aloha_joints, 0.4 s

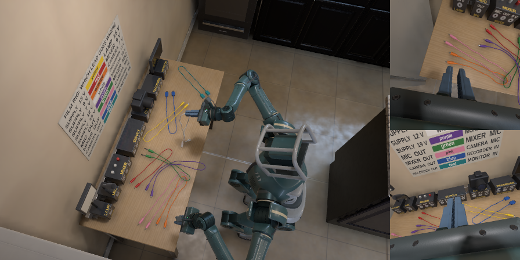R joints 117 44 -81 119 -124 87 74, 517 -152 1150, 92 -1 -40, -1 -100 0, 2. L joints 143 80 -124 128 -99 74 49, 441 328 985, 61 0 -79, 0 -100 0, 12. Torso joints 269. Base. Camera 322 567 2429, 10 -44 -89, -97 -25 2
[2.503, 1.403, -2.159, 2.243, -1.734, 1.294, 0.851, 0.10, 2.038, 0.774, -1.419, 2.077, -2.167, 1.517, 1.287, 0.02, 0.269, 0.000, 0.000, 0.000]

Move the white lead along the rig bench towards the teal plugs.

[2.502, 1.403, -2.160, 2.244, -1.737, 1.294, 0.853, 0.10, 1.942, 1.002, -1.475, 2.189, -2.196, 1.395, 1.239, 0.00, 0.270, 0.000, 0.000, 0.000]
